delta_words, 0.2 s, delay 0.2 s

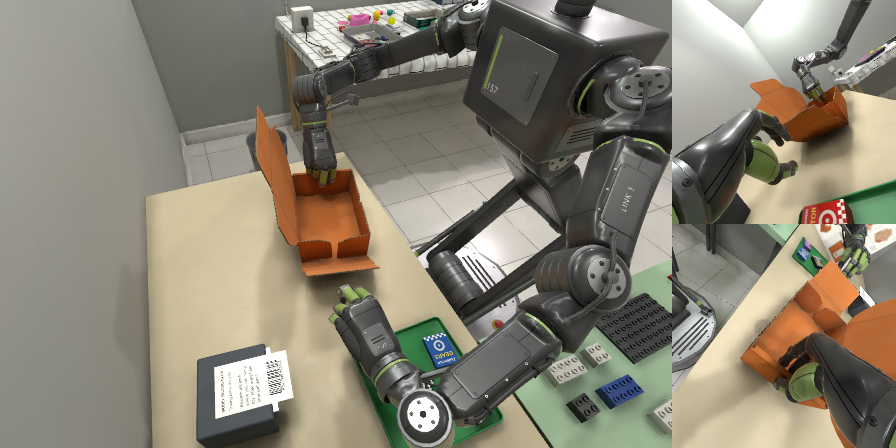R -24 579 708, -4 99 14, 26 15 -95, 3, tips 15 36 124, 22 55 124, 1 53 123, -10 43 56, -22 42 51. L 33 554 311, -31 72 62, 34 69 -64, 31, tips 15 -24 125, 24 -70 125, 6 -69 125, -10 -40 66, -21 -39 60. Base. Camera 1415, 0 73 69, 100 -1 0

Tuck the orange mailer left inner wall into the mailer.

R right 1 down 8 away 1 tipaway 0 close 3t504533484i498486493m504488494r500500500l501499501 L left 6 down 26 away 38 tipaway 2 cw 1 tipleft 1 open 1t500500500i500500500m500500500r499500500l500500499 B500500500
